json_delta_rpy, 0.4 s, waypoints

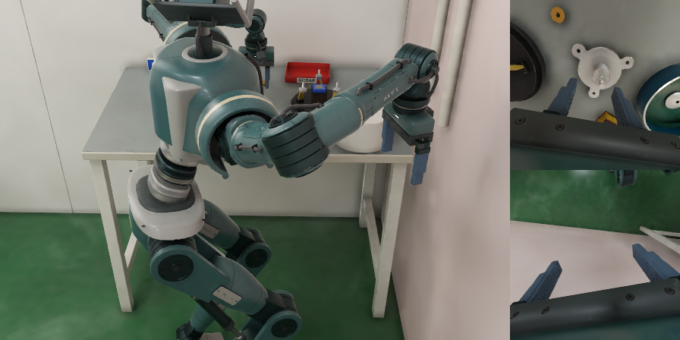R 330 -374 316, 0 0 -100, 0 100 0, 110. L 274 427 112, 0 1 -100, -94 35 0, 54. Base. Camera -214 -1224 977, 23 79 -57, 96 -29 -2

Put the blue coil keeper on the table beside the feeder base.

{"right": {"position": {"x": 0.4, "y": 0.1, "z": -0.1}}, "left": {"position": {"x": 129.0, "y": -24.4, "z": 33.6}, "rotation": {"roll": 0.0, "pitch": 0.1, "yaw": 0.0}}, "base": {"forward": 0.0, "left": -0.1, "turn_left": 0.0}}
